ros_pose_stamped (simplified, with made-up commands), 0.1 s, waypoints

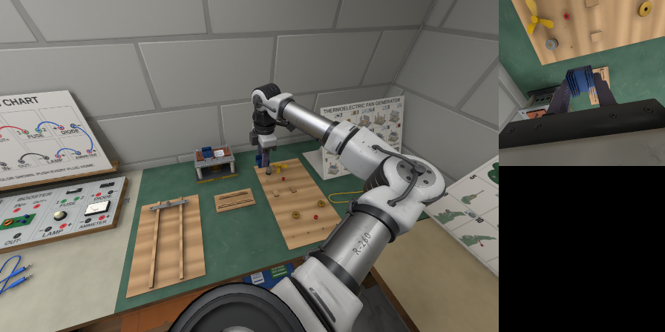R 733 -134 153, -1 0 -100, -99 -12 1, 39. Base. Camera 252 -12 588, 72 -11 -69, -15 -99 0
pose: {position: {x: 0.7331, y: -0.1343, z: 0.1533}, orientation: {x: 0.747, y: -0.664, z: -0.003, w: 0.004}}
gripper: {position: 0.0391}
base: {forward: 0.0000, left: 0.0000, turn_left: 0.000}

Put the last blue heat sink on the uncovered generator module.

pose: {position: {x: 0.7699, y: -0.0925, z: 0.1683}, orientation: {x: 0.748, y: -0.664, z: -0.001, w: 0.002}}
gripper: {position: 0.0301}
base: {forward: -0.0007, left: -0.0002, turn_left: 0.000}
